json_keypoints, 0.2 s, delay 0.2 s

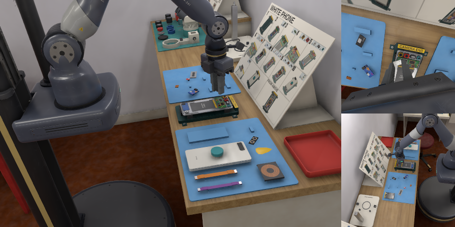R 513 33 65, 1 1 -100, 48 -87 0, 21. Base. Camera 316 -914 593, 2 85 -53, 99 -10 -12
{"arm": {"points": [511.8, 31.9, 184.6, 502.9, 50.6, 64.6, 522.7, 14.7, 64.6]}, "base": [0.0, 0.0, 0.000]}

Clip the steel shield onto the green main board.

{"arm": {"points": [510.7, 15.2, 170.0, 511.4, 33.0, 50.0, 512.2, -2.1, 49.9]}, "base": [0.0, -0.1, 0.000]}
